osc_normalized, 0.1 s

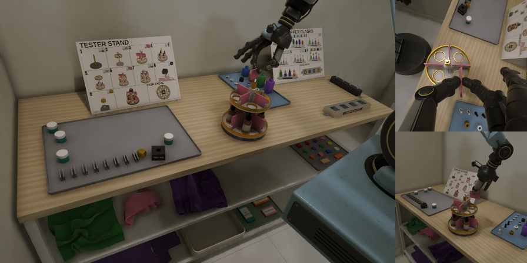R 683 -256 260, 6 45 -89, 99 6 10, 0, tips 0 -12 175, 30 95 176, 0 10 177, -30 95 176. Camera 40 601 684, 60 -53 -60, -60 -79 10

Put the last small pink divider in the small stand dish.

[-0.057, -0.010, -0.041, -0.007, 0.000, -0.006, 1.00, 0.000, 0.000, 0.000, 0.000, 0.000, 0.000, 0.000, 0.000, 0.000, 0.000, 0.000, 0.000]
